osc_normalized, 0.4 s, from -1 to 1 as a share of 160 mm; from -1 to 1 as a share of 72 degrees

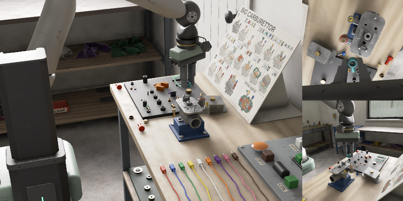R 96 -492 996, 0 0 -100, -42 91 0, 20. Camera -1285 -23 1649, 87 -22 -44, -26 -96 -3

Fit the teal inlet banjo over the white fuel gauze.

[-0.154, -0.171, 0.029, 0.001, -0.001, -0.232, 0.70]
